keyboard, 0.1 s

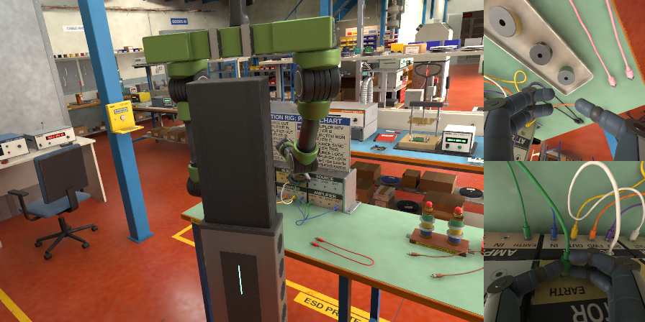R 239 717 1621, 3 96 27, -89 -10 45, 4, tips 0 -9 126, 12 13 130, -12 11 131. L -93 726 1558, -3 96 28, -99 0 -11, 27, tips 0 22 129, 12 -21 131, -12 -22 131. Base. Camera 838, -3 33 94, 100 9 0

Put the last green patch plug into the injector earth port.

R> a2 f1 s3 x4
